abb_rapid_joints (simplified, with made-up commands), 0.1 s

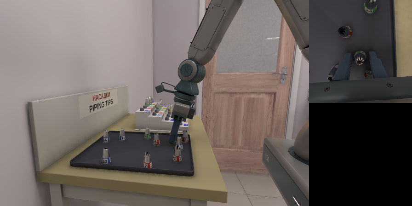R joints 23 19 11 135 9 12 -29, 454 -68 29, 26 4 -97, 14 -99 0, 33. Torso joints 527. Camera 336 484 233, 31 -94 -16, -95 -32 -1
MoveAbsJ [22.6,19.4,10.9,135.2,8.8,11.8,-29.0], v10, fine, tool0;
g_MoveTo 33.2;
Set_torso [526.9];

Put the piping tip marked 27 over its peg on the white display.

MoveAbsJ [22.6,19.3,10.9,135.2,8.8,11.9,-29.0], v10, fine, tool0;
g_MoveTo 16.2;
